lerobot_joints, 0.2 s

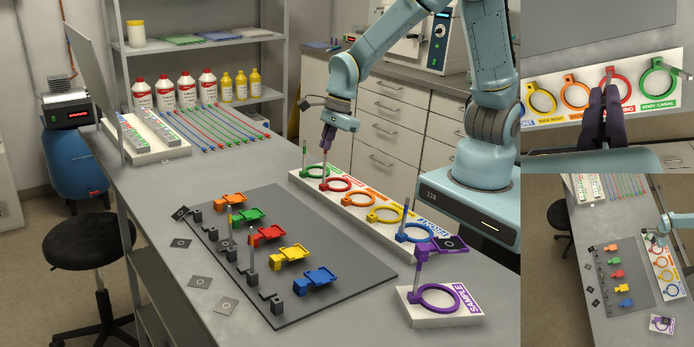R joints -13 25 -51 125 46 41 90, 462 -178 165, 31 0 -95, 1 -100 0, 5. Torso joints 579. Base. Camera 1141 680 612, -45 -78 -44, -87 50 -1
{"j1.pos": -13.0, "j2.pos": 25.3, "j3.pos": -50.6, "j4.pos": 125.4, "j5.pos": 46.5, "j6.pos": 40.8, "j7.pos": 89.5, "grip.pos": 7, "t1.pos": 578.7, "forward.pos": 0.0, "left.pos": 0.0, "turn_left.pos": 0.0}

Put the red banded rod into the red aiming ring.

{"j1.pos": -12.2, "j2.pos": 25.8, "j3.pos": -49.7, "j4.pos": 125.9, "j5.pos": 48.2, "j6.pos": 40.1, "j7.pos": 88.2, "grip.pos": 0, "t1.pos": 578.7, "forward.pos": 0.0, "left.pos": 0.0, "turn_left.pos": 0.0}
